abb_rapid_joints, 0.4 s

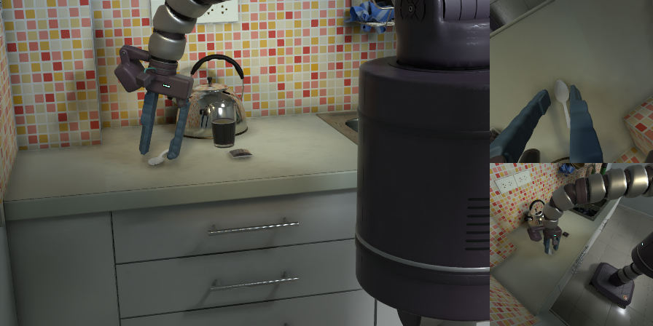R joints -15 31 -9 3 9 22 52, 666 417 888, 6 23 -97, 36 90 24, 50. Torso joints 340. Camera -996 529 1340, 94 -19 -29, -21 -98 -3
MoveAbsJ [-15.0,31.2,-9.4,2.9,8.6,21.6,52.3], vmax, fine, tool0;
g_MoveTo 50.1;
Set_torso [340.2];

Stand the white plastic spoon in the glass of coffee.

MoveAbsJ [-15.5,31.4,-9.4,2.5,7.2,21.6,52.2], vmax, fine, tool0;
g_MoveTo 51.9;
